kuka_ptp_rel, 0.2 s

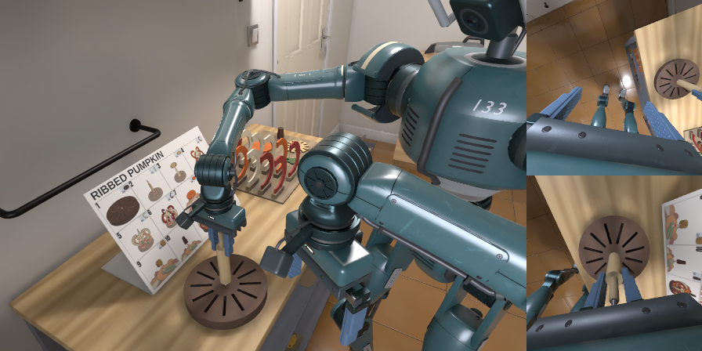R joints 83 42 -97 91 -96 78 -160, 494 -209 157, 0 0 -100, 51 -86 0, 27. L joints 91 29 -79 93 -89 102 -116, 477 109 327, 0 0 -100, 0 -100 0, 110. Torso joints 470. Base. Camera 686 334 719, -41 -73 -54, -87 49 -1

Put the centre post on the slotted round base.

R: PTP_REL {A1 -0.55, A2 -0.18, A3 -0.20, A4 -0.41, A5 -0.36, A6 -0.58, A7 -0.11}
R: GRIP(0.8)
